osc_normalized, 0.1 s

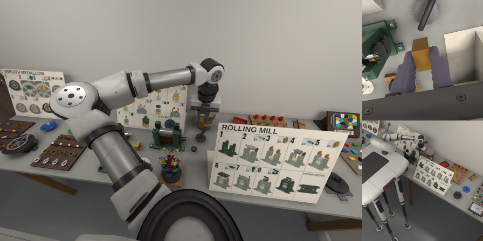R 644 -24 1067, 1 0 -100, 3 -100 0, 20. Base. Head 9 46. Camera 250 12 1458, 69 10 -72, 15 -99 0

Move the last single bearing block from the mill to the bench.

[0.014, -0.091, -0.101, 0.000, 0.000, 0.000, 0.99, 0.000, 0.000, 0.000, 0.000, 0.000]
